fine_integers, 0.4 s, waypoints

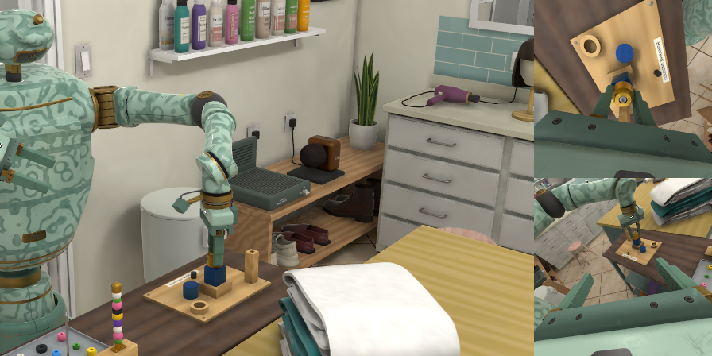R 399 -53 270, 38 82 -43, 88 -47 -12, 110. L 608 239 93, 0 0 -100, -95 32 0, 34. Camera 1917 -621 822, -75 57 -33, 59 80 4
39911,-5269,27045,-19451,-10739,-11370,11000,60815,23918,9279,-18278,25521,-14,3359

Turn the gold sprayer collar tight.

39897,-5256,27049,-19448,-10738,-11381,11000,60844,23897,9209,-5844,30861,-24,2766
